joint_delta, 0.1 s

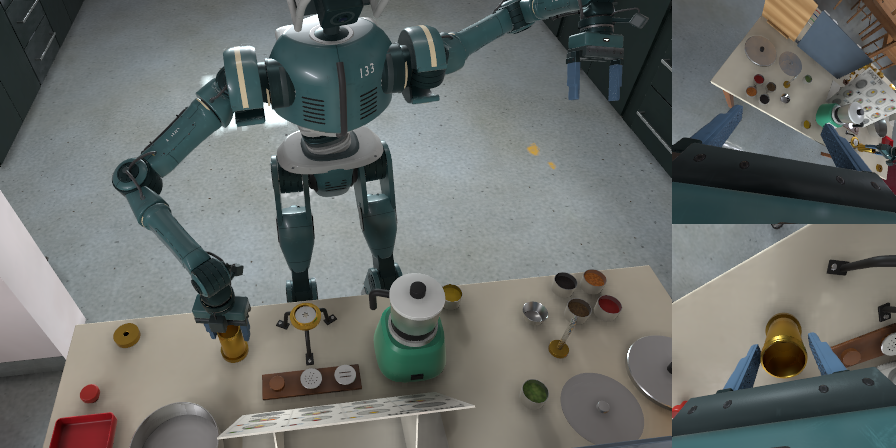R joints 56 56 -70 90 -108 81 -132, 472 -330 73, 0 1 -100, 28 96 1, 66. L joints 81 118 -46 110 -64 82 15, 303 511 468, 63 -11 -77, 17 -95 27, 110. Torso joints 419. Base. Camera 1149 -191 1107, -68 11 -73, 19 98 -2

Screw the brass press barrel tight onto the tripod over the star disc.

R500500500500500500500476 B500500500
